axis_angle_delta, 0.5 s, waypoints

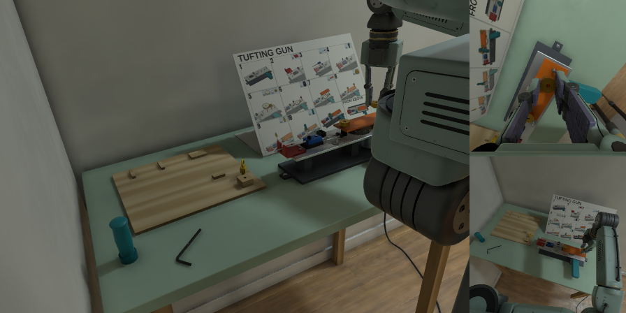R 569 -402 143, 1 0 -100, -96 -29 -1, 24. Base. Camera 58 382 457, 75 -48 -46, -58 -81 -9

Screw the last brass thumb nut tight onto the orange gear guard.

position: -0.6 -1.6 -0.7; rotation: -0.09 0.00 1.00 2.9; gripper: 0.0
base: 0.0 0.0 0.0
